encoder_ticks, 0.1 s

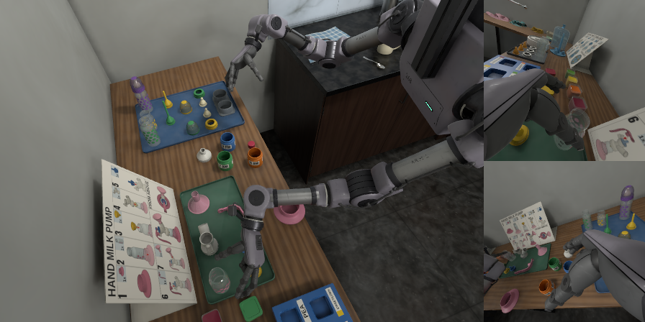R joints 26 38 106 78 -82 45, 552 -277 1074, -13 81 -57, 98 2 -19, 96, tips 15 -12 123, 26 105 124, 5 106 125, -16 106 122, -40 102 103. L joints 34 -7 55 -68 -76 151, 665 360 929, 72 39 -57, 47 -88 0, 96, tips 15 12 123, 26 -105 124, 5 -106 125, -11 -40 67, -27 -37 62. Torso joints 454. Base. Camera 593 592 1733, 0 -61 -79, -99 8 -7
2343,2481,3257,2932,1115,2564,96,15,-12,123,26,105,124,5,106,125,-16,106,122,-40,102,103,2432,1972,2675,1278,1184,3767,96,15,12,123,26,-105,124,5,-106,125,-11,-40,67,-27,-37,62,454,0,0,2048

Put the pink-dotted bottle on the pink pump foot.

2341,2481,3258,2932,1115,2564,96,15,-12,123,26,105,124,5,106,125,-16,106,122,-40,102,103,2376,1984,2765,1311,1263,3682,90,15,4,124,25,-98,125,5,-98,125,-11,-40,66,-27,-38,60,454,0,0,2048
